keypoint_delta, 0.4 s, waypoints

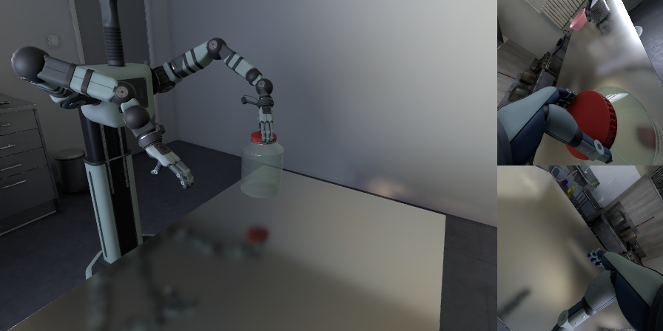R -209 400 778, 1 100 0, 87 -1 -49, 81, tips 13 -31 89, 18 110 89, 3 110 91, -11 111 88. L 69 373 1137, 0 100 -1, -11 1 99, 81, tips 15 17 101, 18 -93 102, 3 -92 104, -11 -90 102. Camera 1410, 1 40 92, 100 -3 0

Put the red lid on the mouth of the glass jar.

R501501499500500500500500500t500500500i500500500m500499500r500500500 L503513504559499491439501515t499467505i499521505m500511501r501506502
